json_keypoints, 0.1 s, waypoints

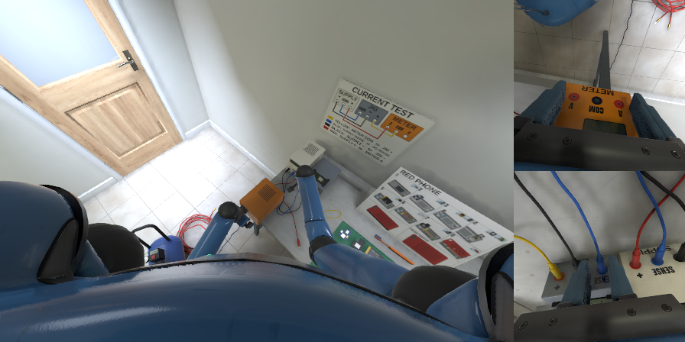R 565 -201 61, 28 -22 -93, 62 79 1, 28. L 338 101 65, 20 -16 -97, 62 78 0, 94. Base. Camera 99 8 906, 52 6 -85, 12 -99 0
{"right": {"points": [531.4, -175.2, 173.2, 550.5, -220.1, 60.9, 580.3, -182.0, 61.2]}, "left": {"points": [313.6, 121.0, 180.9, 373.2, 146.0, 64.8, 302.4, 56.7, 65.2]}, "base": [0.0, 0.0, 0.000]}

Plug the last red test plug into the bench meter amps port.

{"right": {"points": [468.7, -194.4, 181.8, 509.1, -214.1, 67.9, 502.6, -166.2, 67.6]}, "left": {"points": [337.2, 102.7, 181.3, 396.8, 127.8, 65.2, 325.9, 38.5, 65.6]}, "base": [-0.3, 0.2, 0.001]}
